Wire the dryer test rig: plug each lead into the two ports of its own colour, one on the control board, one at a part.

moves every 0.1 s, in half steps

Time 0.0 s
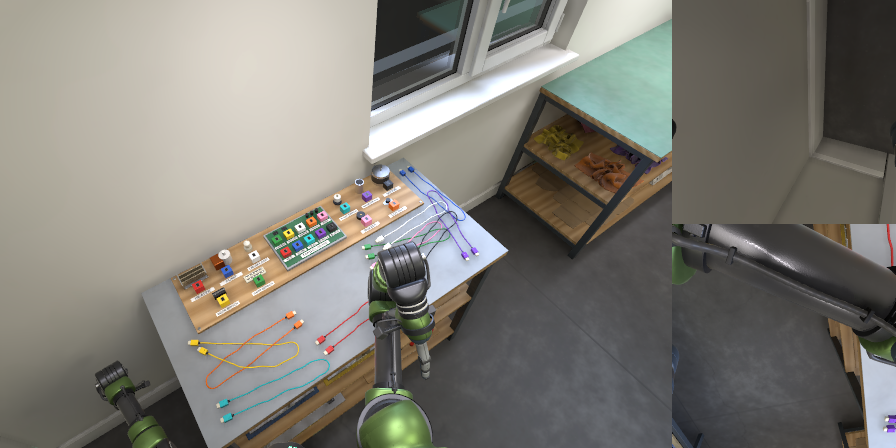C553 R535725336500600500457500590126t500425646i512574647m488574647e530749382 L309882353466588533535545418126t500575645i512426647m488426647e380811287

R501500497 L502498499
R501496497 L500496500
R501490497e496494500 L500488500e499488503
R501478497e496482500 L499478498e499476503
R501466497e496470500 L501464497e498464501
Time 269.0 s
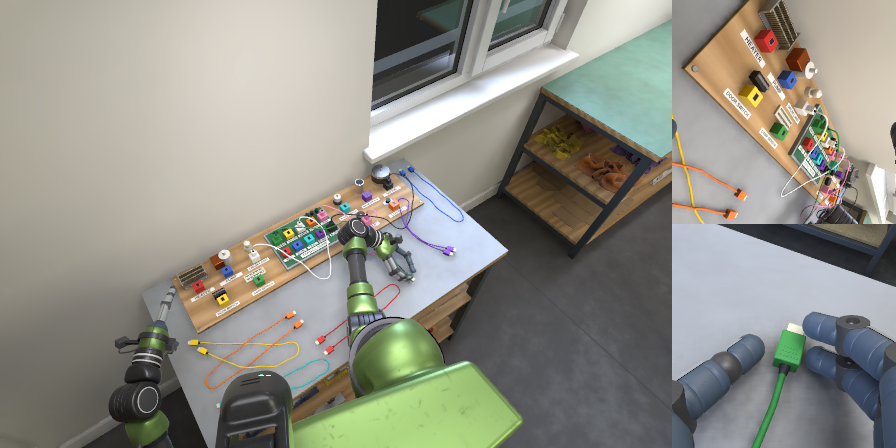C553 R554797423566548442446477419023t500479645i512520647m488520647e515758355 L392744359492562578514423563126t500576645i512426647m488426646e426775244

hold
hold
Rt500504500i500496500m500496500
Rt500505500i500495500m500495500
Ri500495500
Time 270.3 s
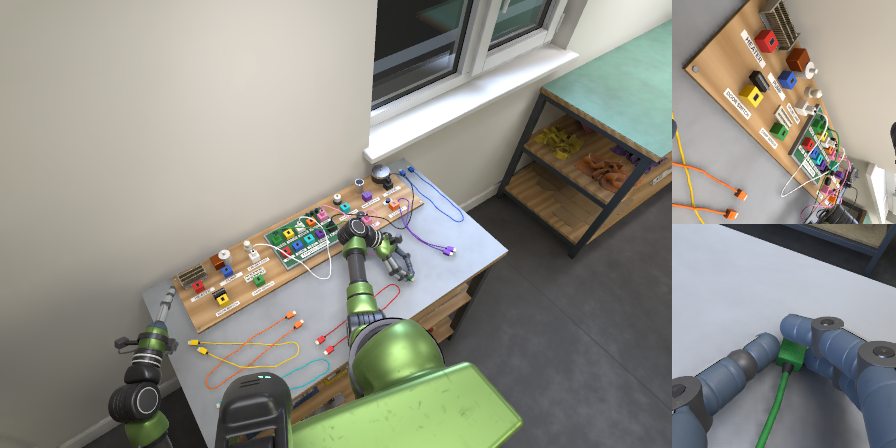C553 R554797423566548442446477419006t500489645i512506646m488519647e515758355 L392744359492562578513423563126t500576645i512426647m488426646e426775244

Rt500530482i500480488m500473488
Rt500535474i500473483m500464481
Rt500530477i500478485m500463480
Rt500528480i500480487m500462480
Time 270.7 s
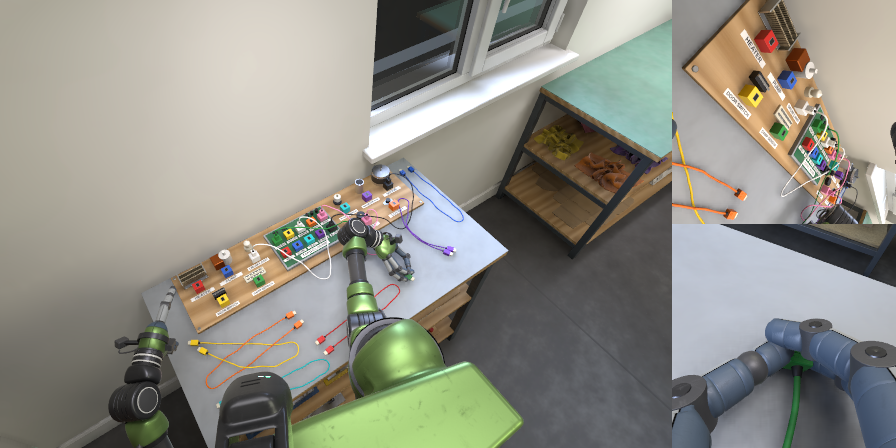C553 R554797423566548442446477419000t500497641i512498642m488520647e515758355 L392744359492562578514423563126t500576645i512426647m488426646e426775244

Rt500526482
Ri500482488m500461479
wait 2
R500500496507496501500
R498494496513492500500
R496486495522488500500
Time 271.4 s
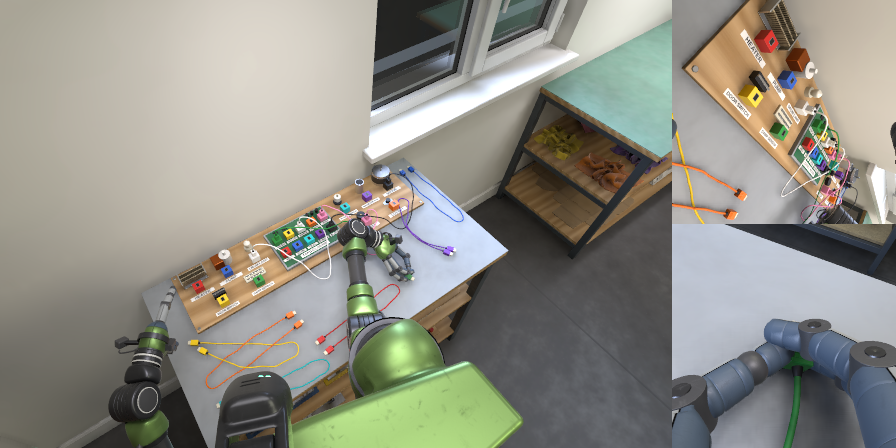C553 R554796423567550445448479417000t500497641i512498642m488520648e515759353 L392744359492562578513423563126t500576645i512426647m488426646e426775244

R493476494529484500500
R489464492533480500500t500524485i500484490m500462480
R483460488535476499500t500519490i500488493m500466483
R477458484535476499500t500514494i500492496m500470486
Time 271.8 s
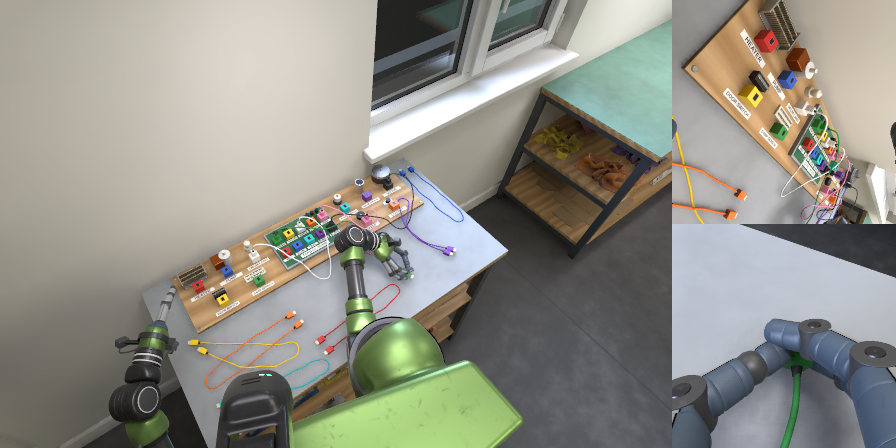C553 R553792423572559462457494410000t500497642i512498642m488520648e515766342 L392744359492562578514423563126t500576645i512426647m488426646e426775244

R473462484535474499500t500509497i500495498m500474489
R467464487535474499500t500509497i500496498m500476490
R464468488533474500500t500512494i500495497m500476489
R457470489533472500500
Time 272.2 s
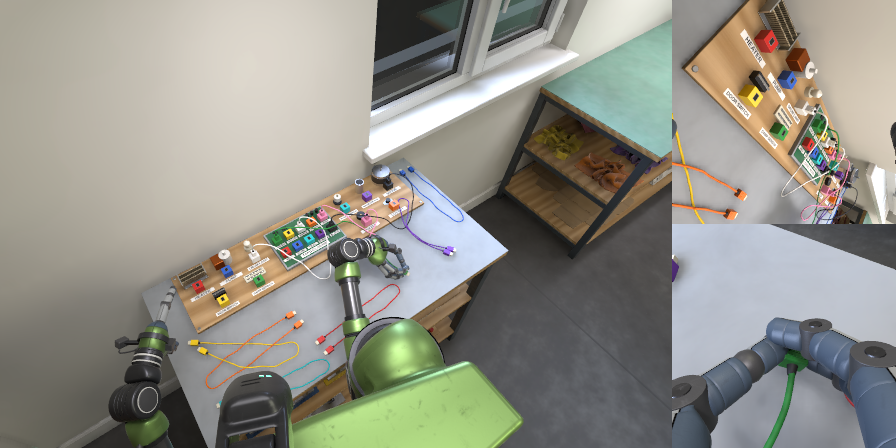C553 R547786421576564486472513405000t500494644i512499643m488518647e515771329 L392744359492562578514423563126t500576645i512426647m488426646e426775244

R453472489531472501500t500512494i500496497m500478490
R449474491532472503500
R447476492532472503500t500511495
R444478493532470503500
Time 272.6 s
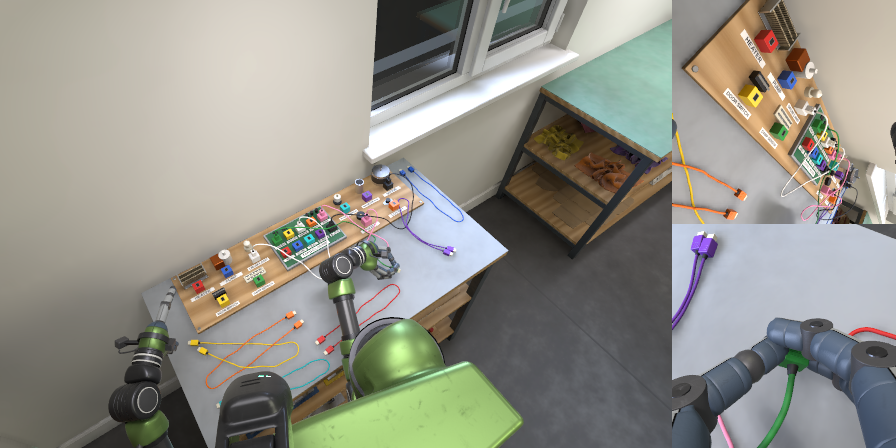C553 R539782421575565511487531406000t500494644i512499643m488519647e516774317 L392744359492562578514423563126t500576645i512426647m488426646e426775244

R442480494532470503500
R442482494531470505500
R442484494531470505500
R440484495531470505500
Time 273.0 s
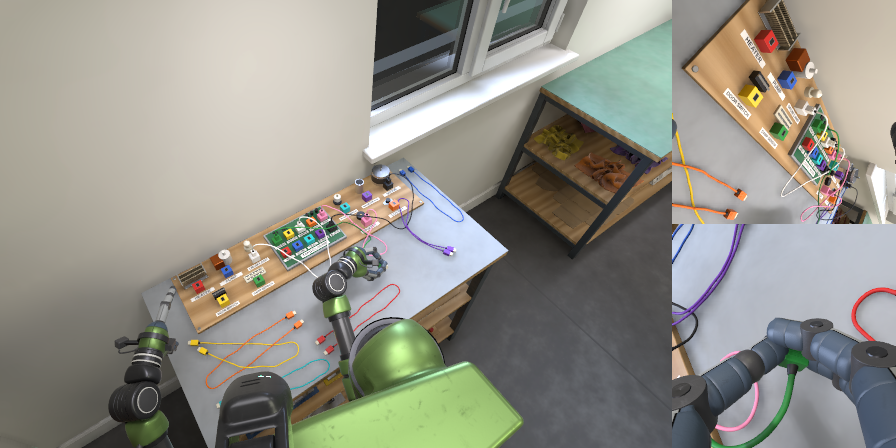C553 R529779420569562536502548412000t500494644i512499643m488519647e518775306 L392744359492562578513423563126t500576645i512426647m488426646e426775244

R440484495529468506500
R441484497529468506500
R443482496529468506500
R441482497529468506500
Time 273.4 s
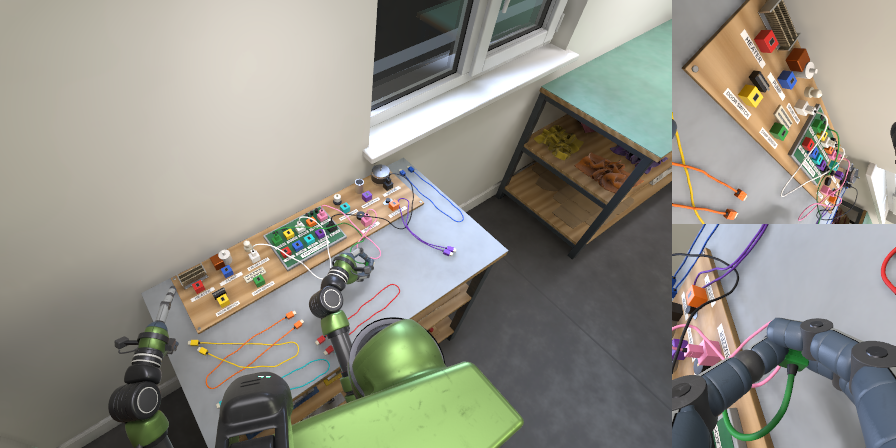C553 R519776421559556558516563424000t500494644i512499643m488519647e521775297 L392744359492562578513423563126t500576645i512426647m488426646e426775244

R441482497528466507500
R441484497528466507500
R444482498526464508500
R444480498525464506500
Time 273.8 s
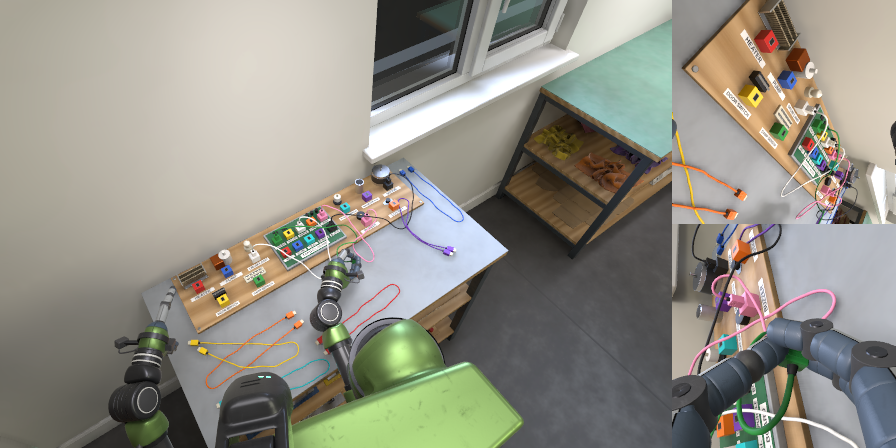C553 R508773421543547577526575439000t500494644i512499643m488519647e525775290 L392744359492562578513423563126t500576645i512426647m488426646e426775244

R442480499523462507500
R439480498520462506500
R439480498516460506500t500512494i500494497m500475489
R437480499514458507500t500516492i500491495m500472487
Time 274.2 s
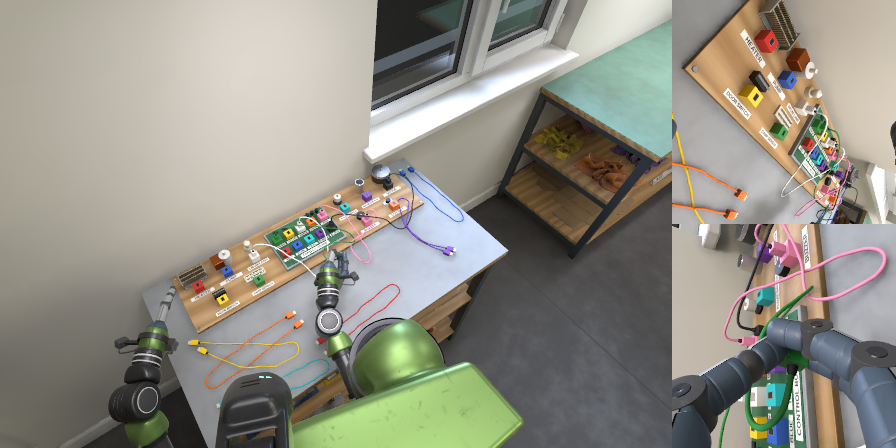C553 R497769421523538589535582456000t500494644i512499643m488519647e527774286 L392744359492562578513423563126t500576645i512426647m488426646e426775244

R439480498510458506500m500473487
R448486498506466504500t500510496i500496498m500477490
R459488497502472504500
R469490499501478502500
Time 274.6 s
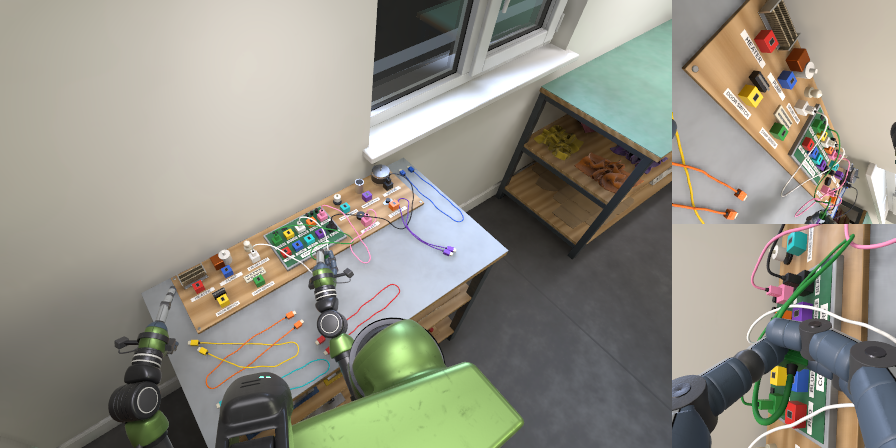C553 R488767421503535594541585467000t500494644i512499643m488518647e527774284 L392744359492562578513423563126t500576645i512426647m488426646e426775244

R471488500501480502500t500511495i500495497m500476489
R473490499499482503500
R479492499
R490496498
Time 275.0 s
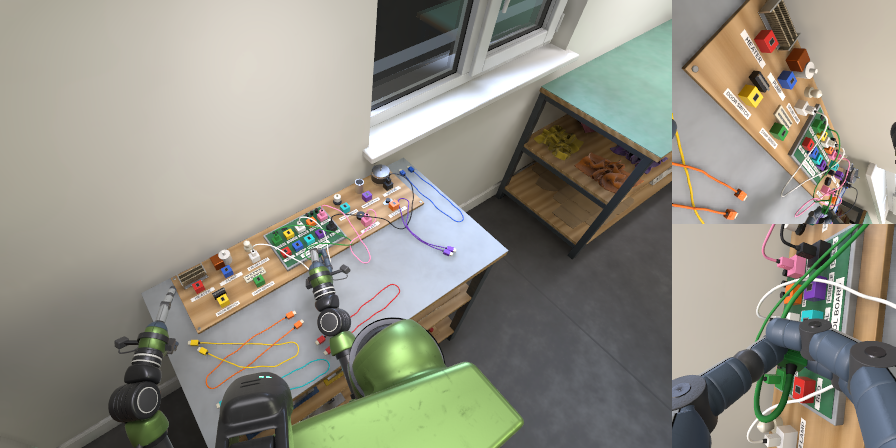C553 R483765421493535593543585471000t500493644i512499643m488518647e526774285 L392744359492562578513423563126t500576645i512426647m488426646e426775244

R496498497500496500500
hold
hold
hold
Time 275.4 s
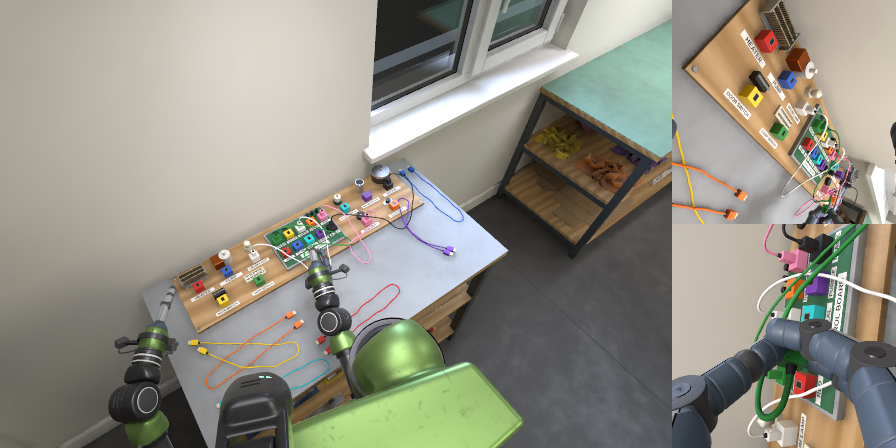C553 R482765421492536593544585471000t500493644i512499643m488518647e526774285 L392744359492562578513423563126t500576645i512426647m488426646e426775244

R493496499498496501500
R482494500495488503500
R471490500489480505500
R462488500485474505500
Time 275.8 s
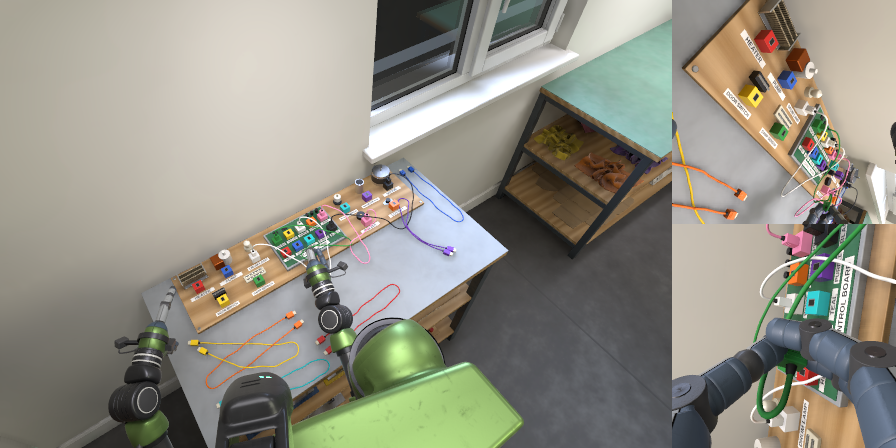C553 R479765421484539591545585471000t500493644i512499643m488518647e525774286 L392744359492562578513423563126t500576645i512426647m488426646e426775244

R456488501480470505500
R453488500476468505500
R451490499470468503500
R451490499468470502500
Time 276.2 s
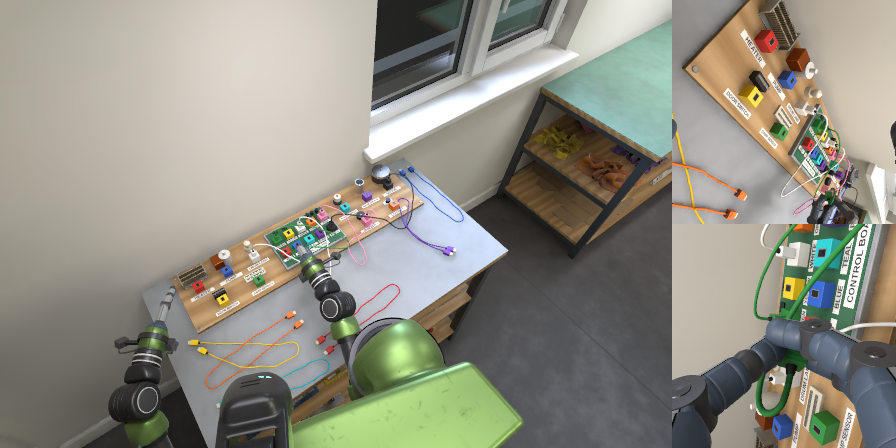C553 R470763421467551580548581468000t500493644i512499643m488518647e523775292 L392744359492562578513423563126t500576645i512426647m488426646e426775244

R450490497467472500500
R450492497467474500500
R448494498465476501500
R445498497465476501500
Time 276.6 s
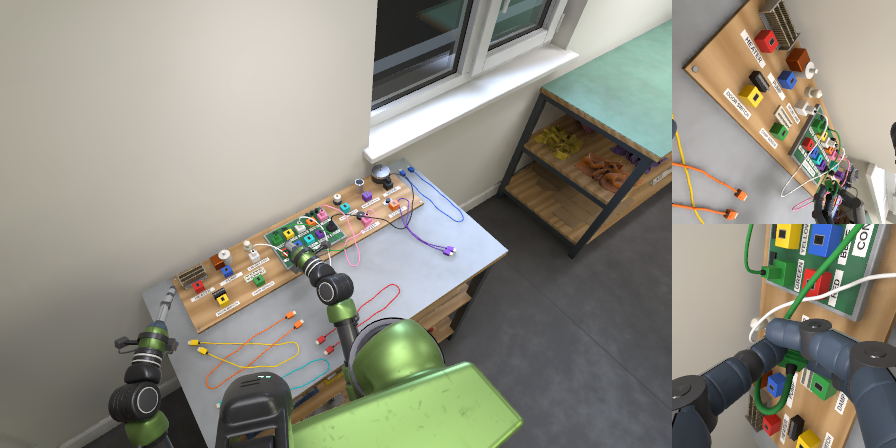C553 R461763421457565562553574460000t500493644i512499643m488518647e519775303 L392744359492562578513423563126t500576645i512426647m488426646e426775244

R445502497464478499500
R445508495463478497500t500516491m500481493
R447514496463480497500
R449516495463480497500
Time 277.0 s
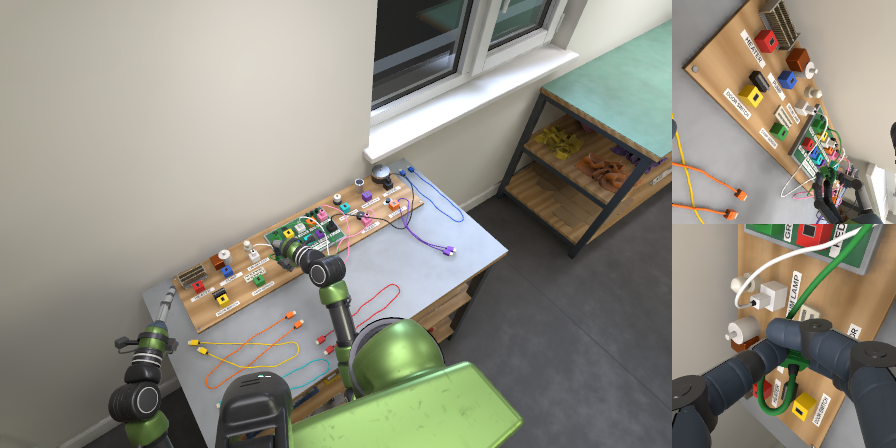C553 R451765420451577541560564452000t500495643i512499643m488519648e515774315 L392744359492562578513423563126t500576645i512426647m488426646e426775244

R451520494461480496500
R451522494463480496500
R451526494463480496500
R451526494463482496500t500514493
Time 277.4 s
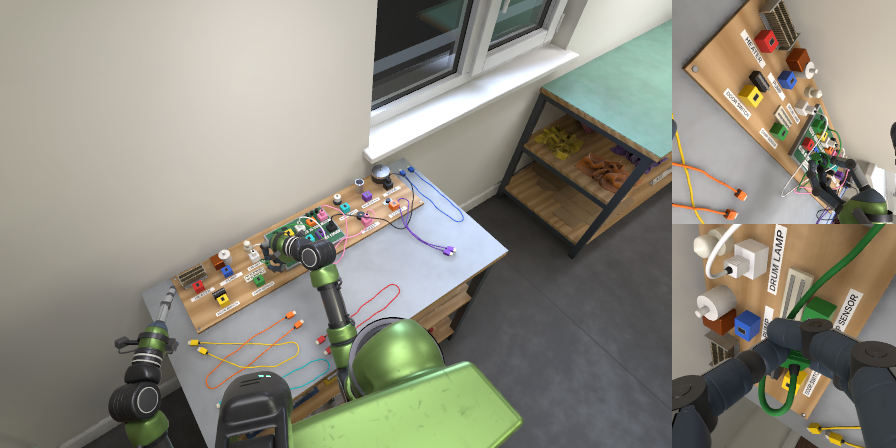C553 R443770419449584517567551446000t500495643i512499643m488519648e510771326 L392744359492562578513423563126t500576645i512426647m488426646e426775244

R454528495463482496500
R458528495462482494500t500516491i500493496m500478491
R463530497462482494500t500514492i500495497m500480492
R471530498462482494500t500516491i500493496m500478491
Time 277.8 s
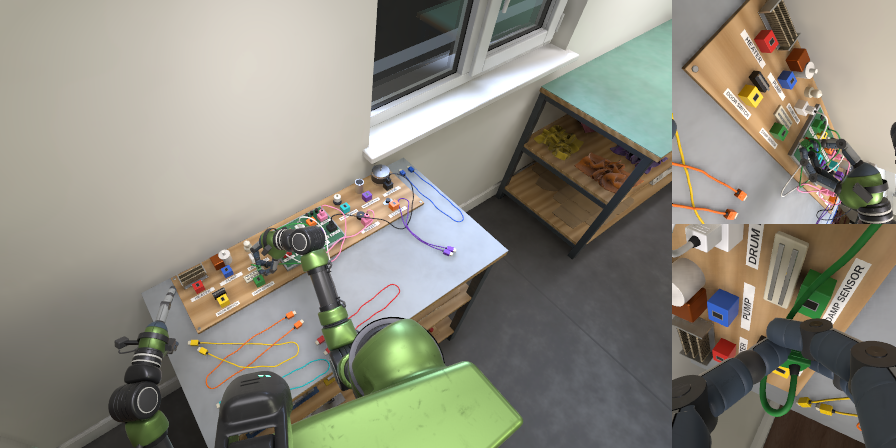C553 R436775418452587493575536444000t500495643i512499643m488520648e506767337 L392744359492562578513423563126t500576645i512426647m488426646e426775244

R480528500464484495500t500514493i500495497m500479492
R489524501470486497500
R496516500477490498500
R497512499483492497500
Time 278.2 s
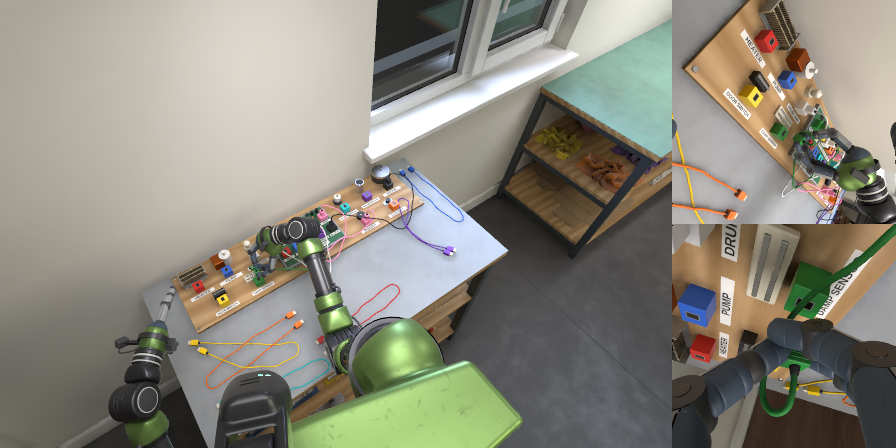C553 R434779418455585474580525445000t500495643i512499643m488520648e503762345 L392744359492562578513423563126t500576645i512426647m488426646e426775244

hold
hold
hold
hold
R497504499496494495500
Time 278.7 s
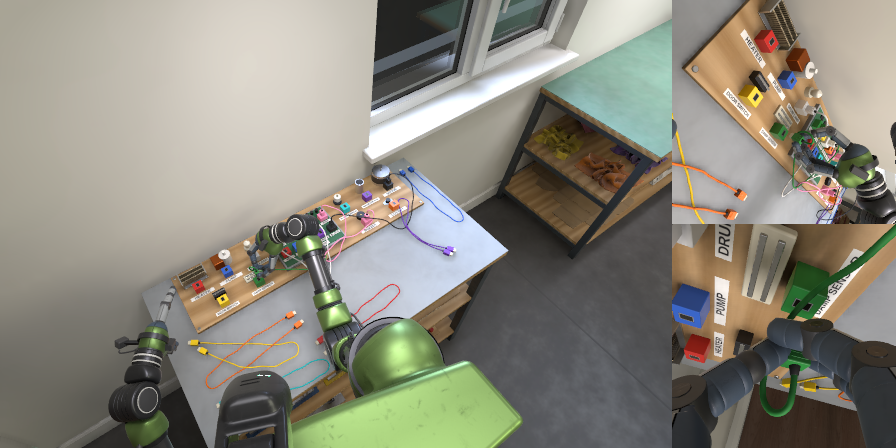C553 R434780418456585470581522445000t500495643i512499643m488520648e502761347 L392744359492562578514423563126t500576645i512426647m488426646e426775244

R496512500491486491500
R494516501488480488500
R494518501488478488500
R496514500492484493500
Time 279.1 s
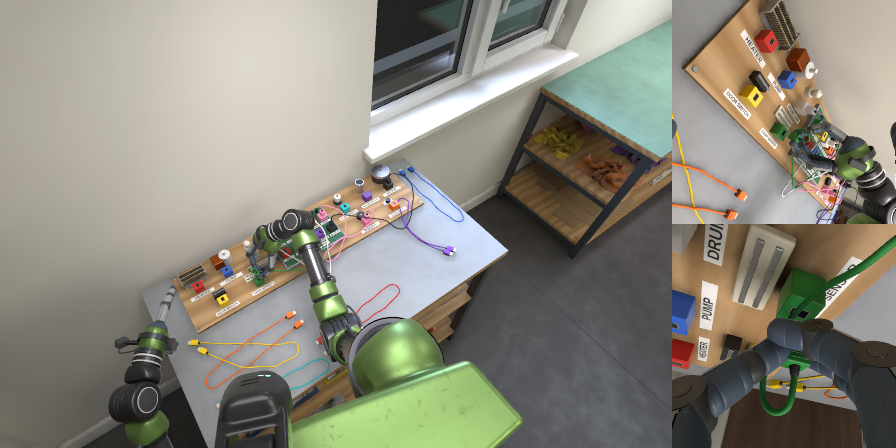C553 R433782418465585462587514452000t500495643i512499643m488520648e499757353 L392744359492562578513423563126t500576645i512426647m488426646e426775244

R497512499
R501510497
R501510497
R501510497
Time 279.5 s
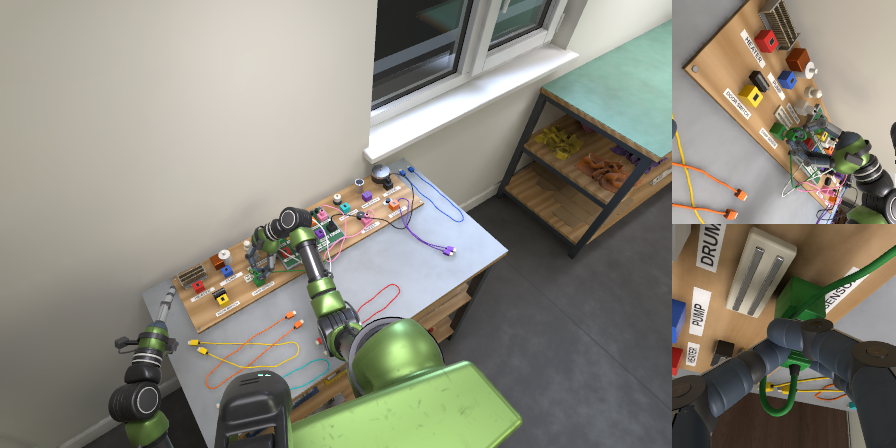C553 R433785418467585459589512455000t500495643i512499643m488520648e498756354 L392744359492562578514423563126t500576645i512426647m488426646e426775244

R501510497
Rt500516492i500493497m500478492
Rt500519489i500490495m500475490
Rt500522486i500487493m500472488
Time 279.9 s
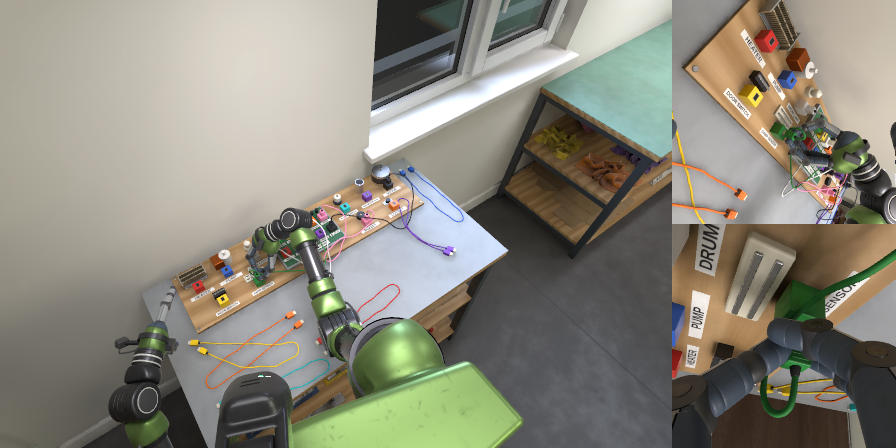C553 R433785418467585459588513455000t500496643i512499643m488520648e498756354 L392744359492562578514423563126t500576645i512426647m488426646e426775244

Rt500525483i500485491m500469485
Rt500528480i500483489m500466483
Rt500530477i500481487m500463481
R499506498t500529478
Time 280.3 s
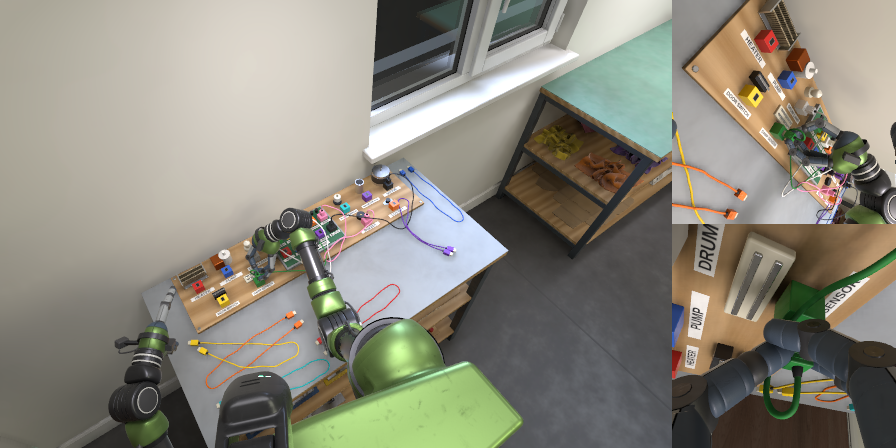C553 R433785418467585459588513455000t500497641i512497642m488520648e498756354 L392744359492562578513423563126t500576645i512426647m488426646e426775244

R500510500498500501500i500482488
R499512498501500497500
R498512496506500488500
R495512494511500481500
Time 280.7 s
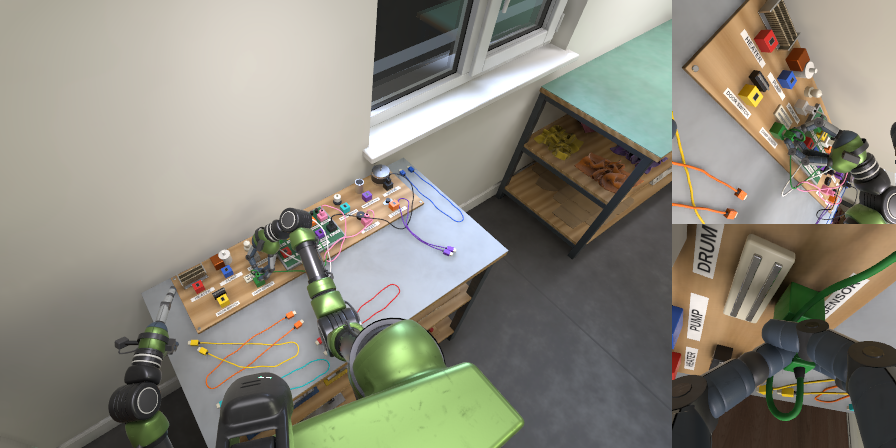C553 R433786418468586459589511455000t500498641i512496641m488521648e498755354 L392744359492562578514423563126t500576645i512426647m488426646e426775244

R493512494514500478500
R495512494512500483500
R498514496506500490500
R502516499499500503500
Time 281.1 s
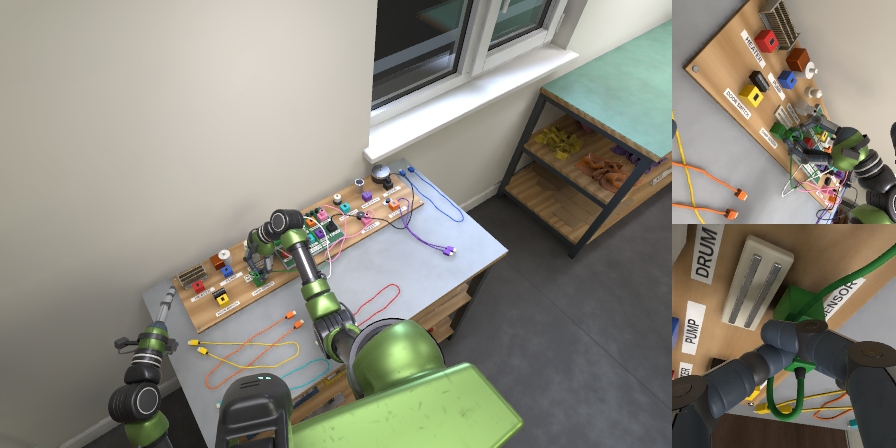C553 R432786418477591464590505456000t500498640i512496641m488521648e496755353 L392744359492562578513423563126t500576645i512426647m488426646e426775244

R505516502490500516500
R508516503486500522500
R508516503486502522500
R507516501490502516500
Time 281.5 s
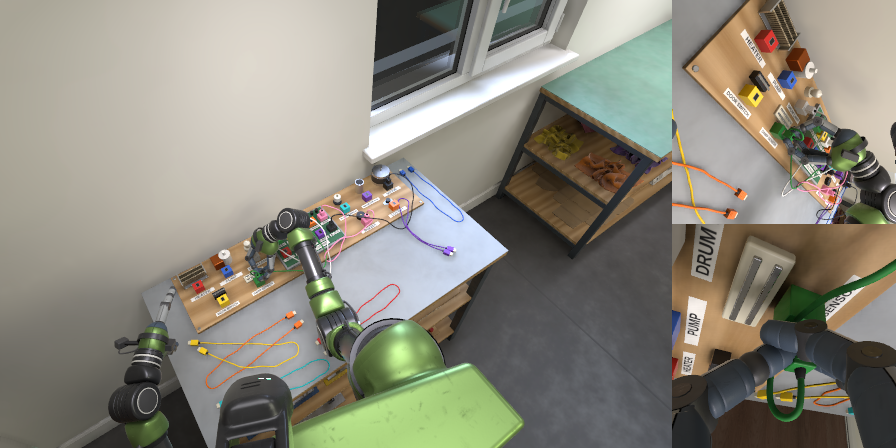C553 R432786418469585458589511456000t500498640i512496641m488521648e498755355 L392744359492562578514423563126t500576645i512426647m488426646e426775244

R504514500496502506500
R499512498506500493500
R496512495515500480500
R492512493520500473500
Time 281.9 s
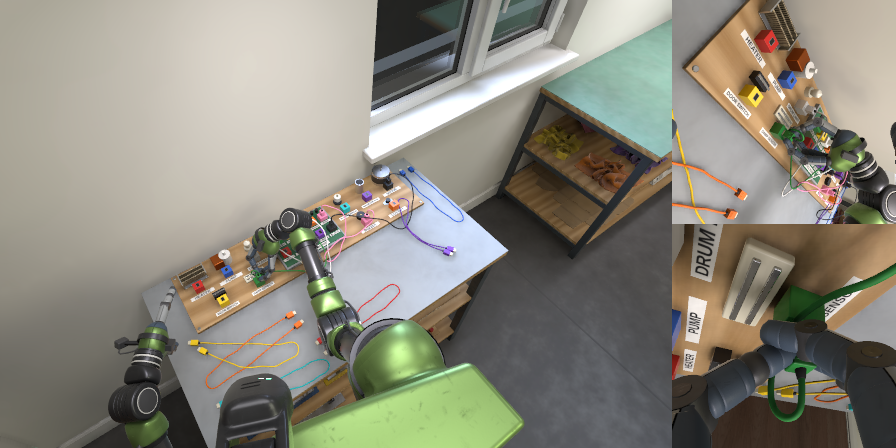C553 R433787418469586459589510455000t500499640i512496641m488521648e498755355 L392744359492562578514423563126t500576645i512426647m488426646e426775244

R491514491520500473500
R492514493515500480500
R498516496506500490500
R502514499499500503500
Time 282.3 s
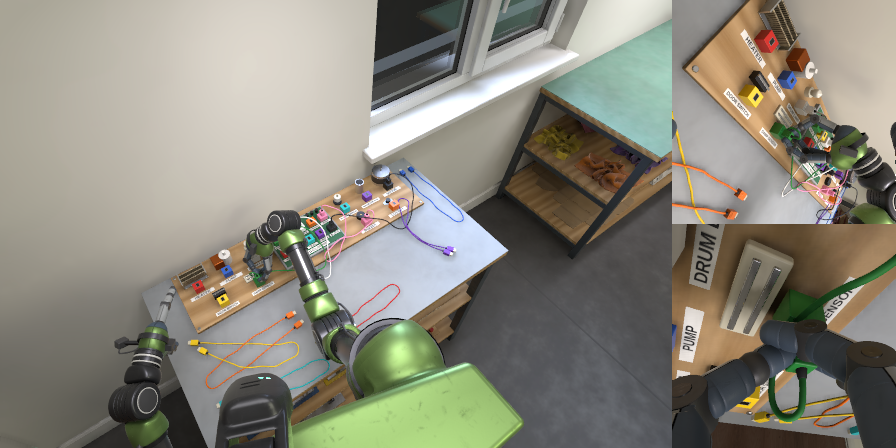C553 R432787418480592466590503456000t500499640i512495641m488521648e495755353 L392744359492562578513423563126t500576645i512426647m488426646e426775244

R504516500493502512500
R507516501493502512500
R504514500495502509500
hold
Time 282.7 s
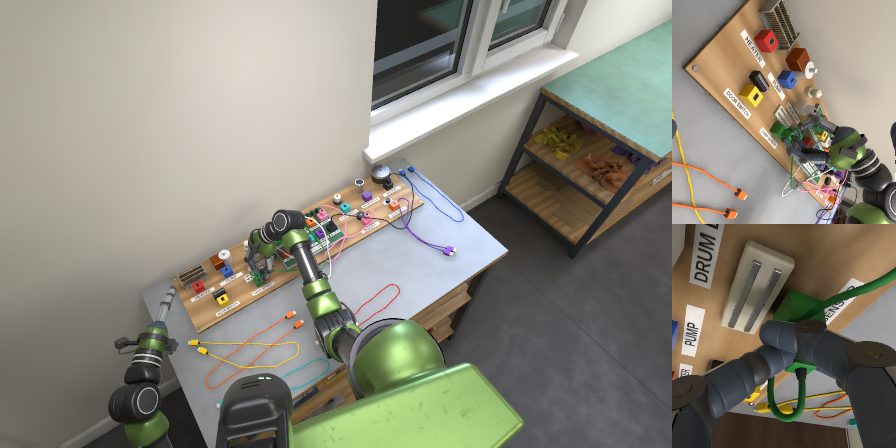C553 R432787418475589463589506456000t500499640i512495641m488521648e496755354 L392744359492562578514423563126t500576645i512426647m488426646e426775244

hold
hold
R501508497
R501504497t500526481i500485490m500463482
R502502499t500517489i500494495m500470486
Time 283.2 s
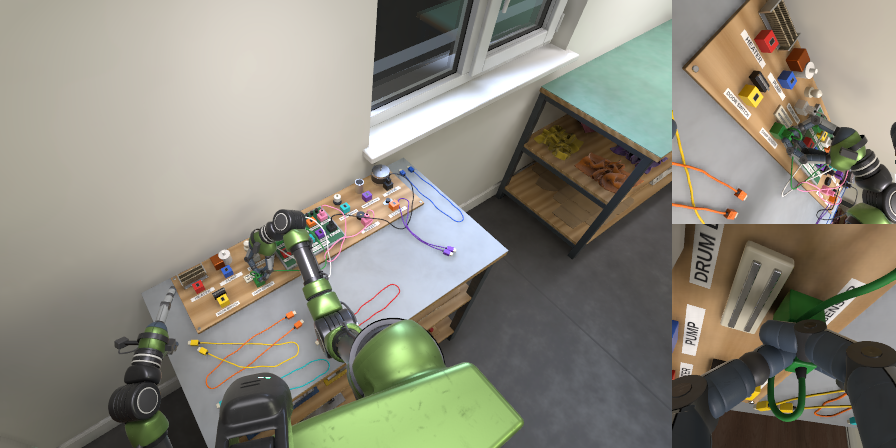C553 R432787418475589462589507456000t500499640i512495641m488521648e496755354 L392744359492562578513423563126t500576645i512426647m488426646e426775244

Rt500497501i500511503m500486495
Rt500482505i500523506m500497498
Rt500479506i500522506m500499499
Rt500479505i500519505m500499499
